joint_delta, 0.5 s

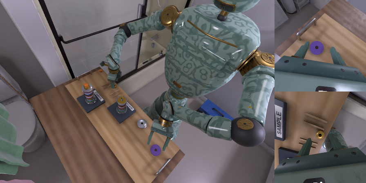R joints 39 55 -50 109 95 -109 -47, 405 -309 892, 0 0 -100, -83 -56 0, 60. L joints 89 21 -126 107 67 -102 -15, 484 161 903, 60 33 -73, 46 -89 -2, 72. Torso joints 389. Base. Camera 734 177 1597, -46 -38 -80, -74 67 11

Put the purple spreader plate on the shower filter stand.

L490505499471499512499500 B500500500
